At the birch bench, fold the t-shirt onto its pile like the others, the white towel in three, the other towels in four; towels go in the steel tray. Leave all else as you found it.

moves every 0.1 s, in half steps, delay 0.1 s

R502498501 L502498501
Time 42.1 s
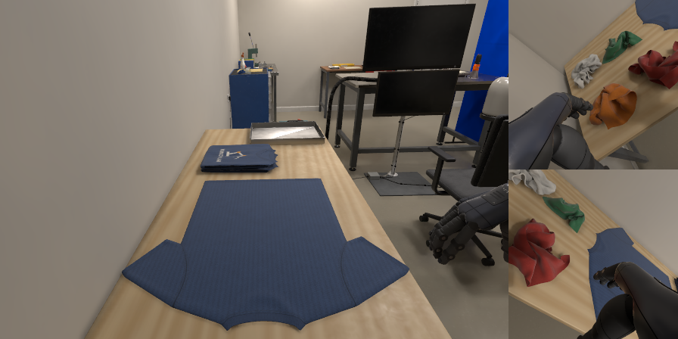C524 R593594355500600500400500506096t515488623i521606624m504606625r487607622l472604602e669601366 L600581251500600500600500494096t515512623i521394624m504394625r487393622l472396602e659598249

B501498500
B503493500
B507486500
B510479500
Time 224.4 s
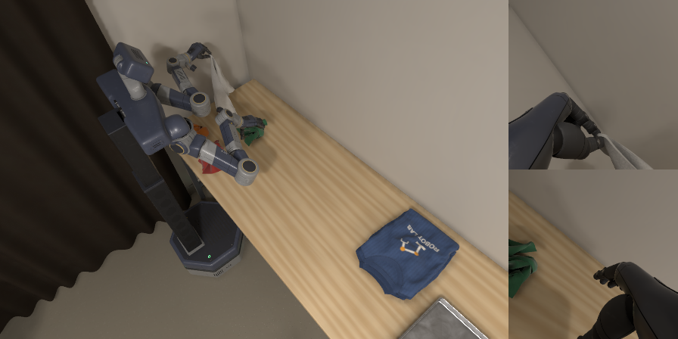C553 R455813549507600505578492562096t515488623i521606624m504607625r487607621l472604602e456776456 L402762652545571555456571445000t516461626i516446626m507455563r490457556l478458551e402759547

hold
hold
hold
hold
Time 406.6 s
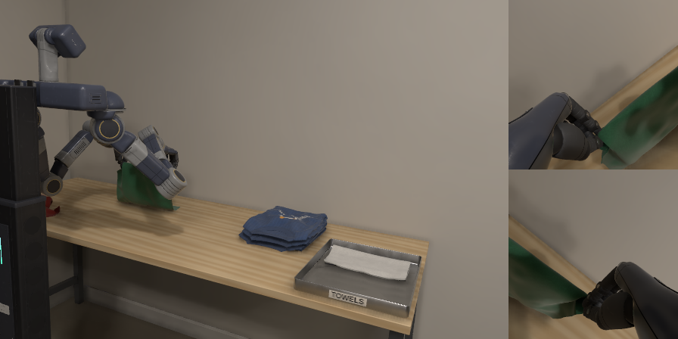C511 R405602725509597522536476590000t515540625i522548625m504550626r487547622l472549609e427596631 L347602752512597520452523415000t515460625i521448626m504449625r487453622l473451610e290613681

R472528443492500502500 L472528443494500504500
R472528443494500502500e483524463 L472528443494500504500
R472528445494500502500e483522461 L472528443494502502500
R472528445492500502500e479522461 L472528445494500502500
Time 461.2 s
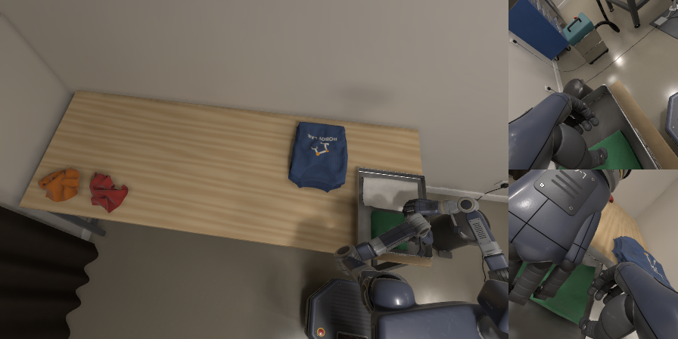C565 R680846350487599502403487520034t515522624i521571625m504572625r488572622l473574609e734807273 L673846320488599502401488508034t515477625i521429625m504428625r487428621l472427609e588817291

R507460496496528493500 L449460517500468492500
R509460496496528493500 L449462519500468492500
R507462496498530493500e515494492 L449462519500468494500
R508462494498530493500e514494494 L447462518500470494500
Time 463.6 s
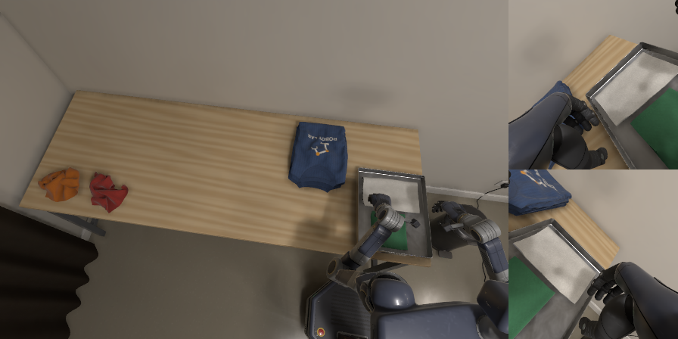C565 R691817340499600500495500600034t515522624i521571625m504572625r488572622l473574609e732812264 L629817348500600500471500404034t515477625i521429625m504428625r487428621l472427609e583820283

R499498498
B500502500
B500505500
B500509500
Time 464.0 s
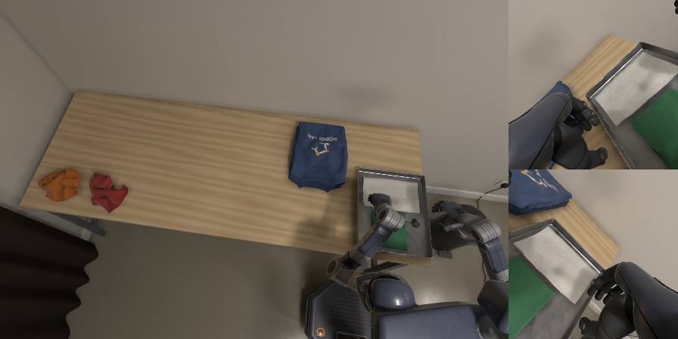C565 R690817340499600500494500600034t515522624i521571625m504572625r488572622l473574609e731812265 L628817348500600500471500404034t515477625i521429625m504428625r487428621l472427609e582820283

B499512500
B499516500
B499520500
B500523500
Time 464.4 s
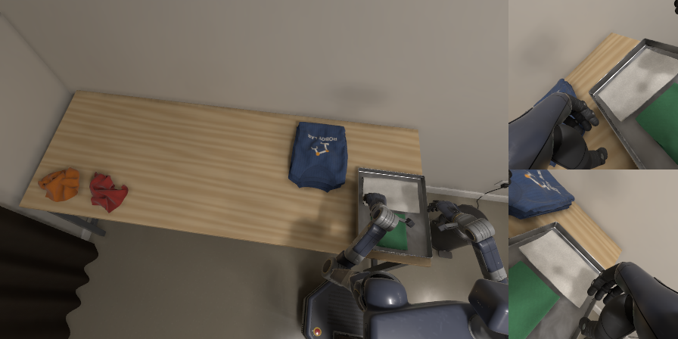C565 R684817341499600500494500600034t515522624i521571625m504572625r488572622l473574609e725812265 L621817348500600500471500404034t515477625i521429625m504428625r487428621l472427609e575820284

L496500499 B499526500
B499529500
B499533500
B499536500
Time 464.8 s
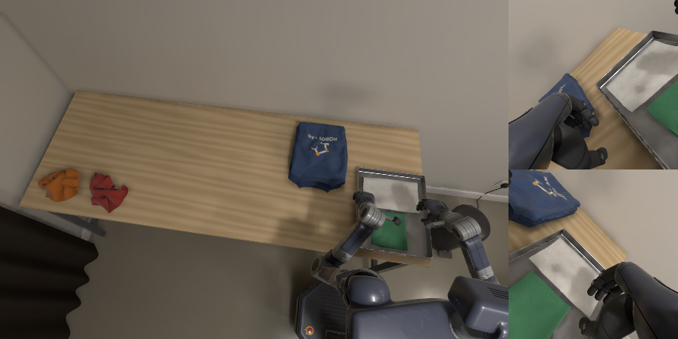C565 R671817343499600500494500600034t515522624i521571625m504572625r488572622l473574609e712812267 L609817350500600500471500404034t515477625i521429625m504428625r487428621l472427609e562820285

B499539500
B499542501
B498545501
B498548500
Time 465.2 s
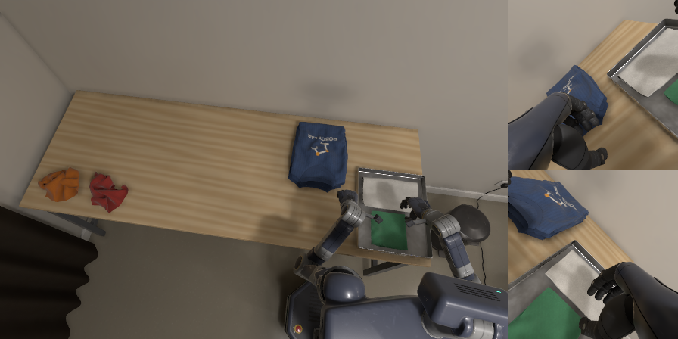C565 R653817345499600500494500600034t515522624i521571625m504572625r488572622l473574609e694812269 L590817352500600500471500404034t515477625i521429625m504428625r487428621l472427609e544820287

B498551500
B498553500
B498555500
B498558500
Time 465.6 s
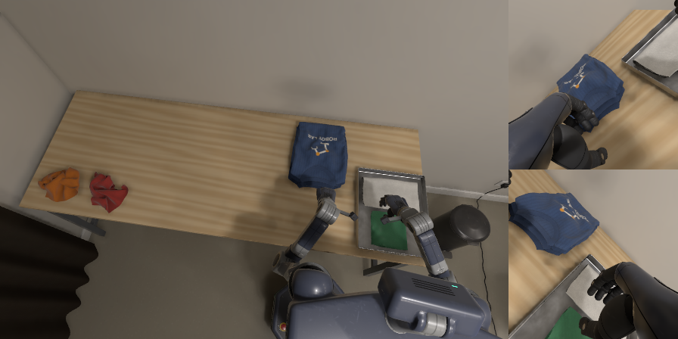C565 R629817347499600500494500600034t515522624i521571625m504572625r488572622l473574609e671812272 L567817355500600500471500404034t515477625i521429625m504428625r487428621l472427609e521820290

B498560500
B498562500
B498564501
B498566501
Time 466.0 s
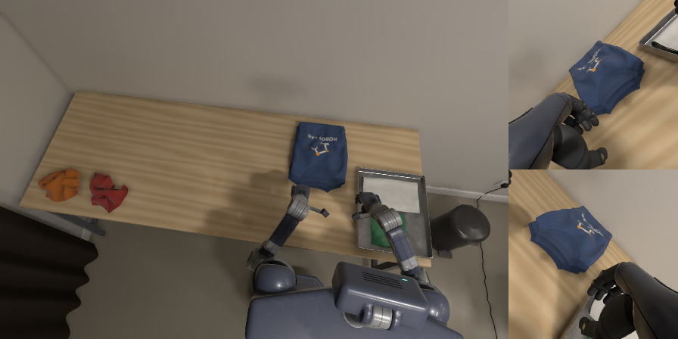C565 R602817351499600500494500600034t515522624i521571625m504572625r488572622l473574609e644812275 L540817358500600500471500404034t515477625i521429625m504428625r487428621l472427609e494820293

B498568500
B498569500
B498570500
B497571500
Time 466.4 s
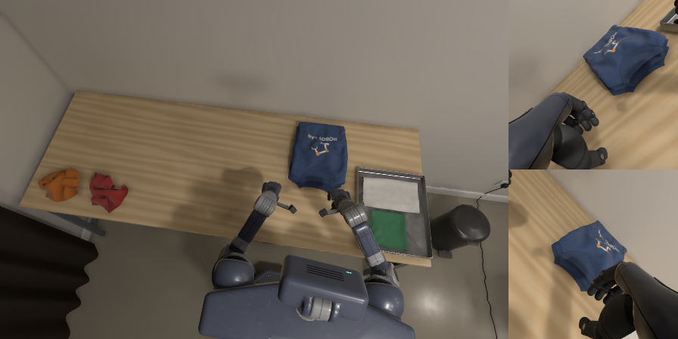C565 R572817354499600500494500600034t515522624i521571625m504572625r488572622l473574609e614812279 L510817362500600500471500404034t515477625i521429625m504428625r487428621l472427609e464820297

B497572500
B498573501
B498573501
B497574500
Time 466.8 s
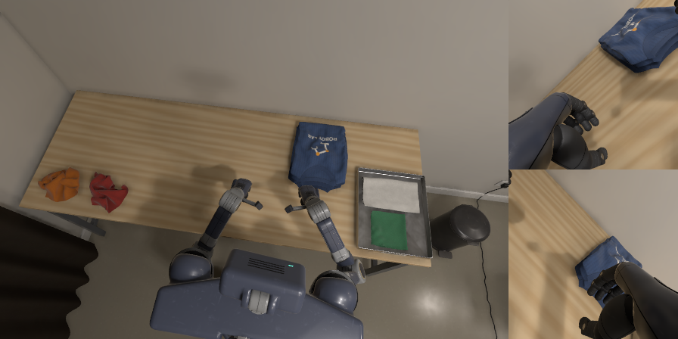C565 R540817358499600500494500600034t515522624i521571625m504572625r488572622l473574609e582812283 L478817365500600500471500404034t515477625i521429625m504428625r487428621l472427609e432820301

B497574500
B498574500
B498574501
B497574500
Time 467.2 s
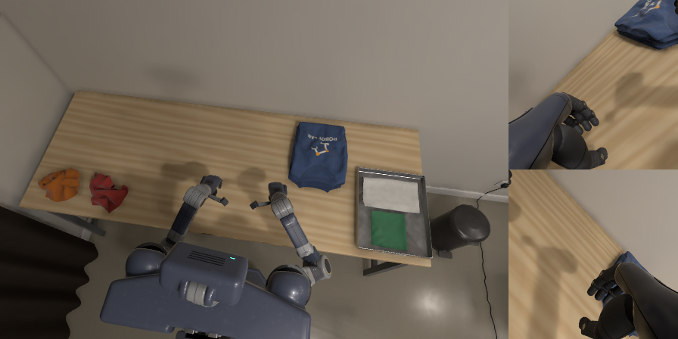C565 R507817362499600500494500600034t515522624i521571625m504572625r488572622l473574609e549812287 L445817369500600500472500404034t515477625i521429625m504428625r487428621l472427609e399820304

B497573500
B498573500
B498572501
B497571500
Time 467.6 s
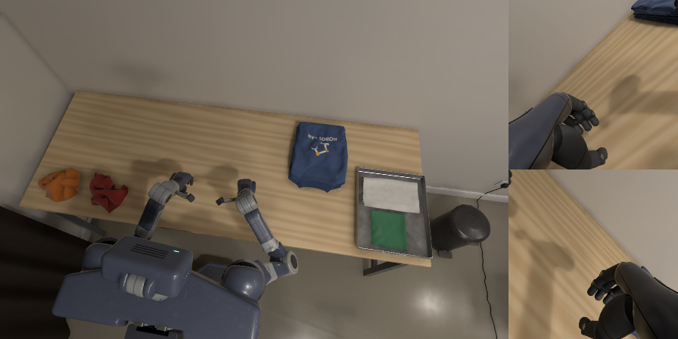C565 R475817366499600500494500600034t515522624i521571625m504572625r488572622l473574609e517812290 L413817373500600500472500404034t515477625i521429625m504428625r487428621l472427609e367820308

B497570500
B498569500
B498567501
B498565501
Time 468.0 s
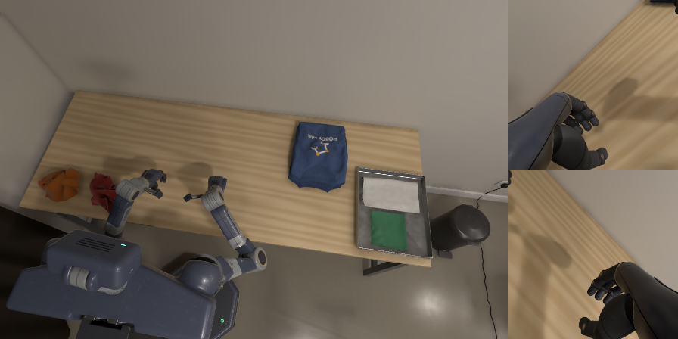C565 R445817369499600500494500600034t515522624i521571625m504572625r488572622l473574609e487812294 L383817376500600500472500404034t515477625i521429625m504428625r487428621l472427609e337820311

B498563500
B498562500
B498560500
B498557500
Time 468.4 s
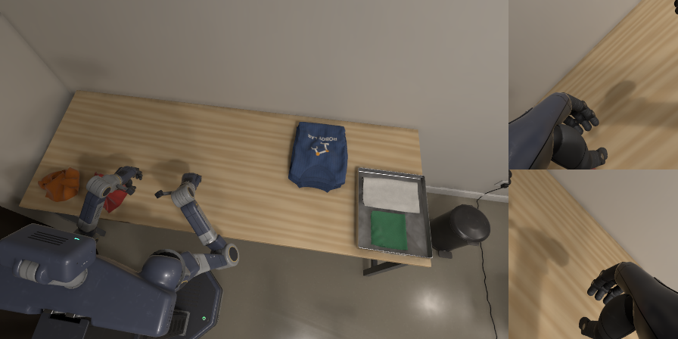C565 R418817372499600500494500600034t515522624i521571625m504572625r488572622l473574609e460812297 L355817379500600500472500404034t515477625i521429625m504428625r487428621l472427609e310820314

B498555500
B498553500
B498550500
B499547501
